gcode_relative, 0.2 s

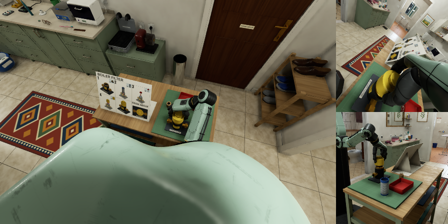R 425 252 1040, 0 0 -100, -36 93 0, 68, tips 19 12 149, 31 99 150, 8 99 150, -13 51 67. Camera 80 43 1800, 37 32 -87, 65 -76 0

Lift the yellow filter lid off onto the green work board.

G91 G1 X0.6 Y-0.3 Z15.3 A-0.1 B0.0 C-7.6 S53.3
